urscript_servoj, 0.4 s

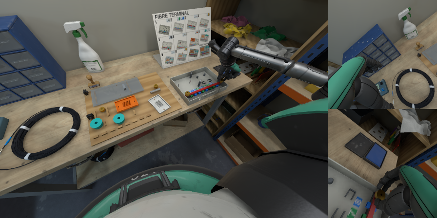R joints 61 73 -66 96 45 -93 105, 471 -497 956, 1 2 -100, 14 -99 -1, 20, tips 14 28 124, 24 63 125, 7 64 125, -10 40 66, -21 39 60. L joints 94 86 -41 117 89 -105 37, 361 378 1301, 0 -1 -100, -99 -16 0, 96, tips 15 12 123, 21 -106 124, 4 -106 125, -13 -107 122, -28 -104 102. Torso joints 319. Base. Head -18 52. Camera 95 -23 1364, 54 -19 -82, -30 -95 2
servoj([1.0585, 1.2736, -1.1440, 1.6777, 0.7862, -1.6195, 1.8321]) # right
rq_move(201) # right
set_thumb([0.014, 0.028, 0.124]) # right
set_index([0.024, 0.063, 0.125]) # right
set_middle([0.007, 0.064, 0.125]) # right
set_ring([-0.010, 0.040, 0.066]) # right
set_little([-0.021, 0.039, 0.060]) # right
servoj([1.6372, 1.5021, -0.7169, 2.0366, 1.5519, -1.8366, 0.6392]) # left
rq_move(0) # left
set_thumb([0.015, 0.012, 0.123]) # left
set_index([0.021, -0.106, 0.124]) # left
set_middle([0.004, -0.106, 0.125]) # left
set_ring([-0.013, -0.107, 0.122]) # left
set_little([-0.028, -0.104, 0.102]) # left
set_torso([0.319])
set_base([0.000, 0.000, 0.0000])
set_head([-0.3074, 0.9064])

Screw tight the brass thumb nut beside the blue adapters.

servoj([1.0370, 1.3060, -1.1325, 1.7119, 0.7763, -1.5592, 1.7450]) # right
rq_move(169) # right
set_thumb([0.014, 0.023, 0.124]) # right
set_index([0.024, 0.070, 0.125]) # right
set_middle([0.006, 0.071, 0.125]) # right
servoj([1.6380, 1.5040, -0.7159, 2.0383, 1.5544, -1.8370, 0.6400]) # left
set_base([0.000, 0.000, 0.0001])
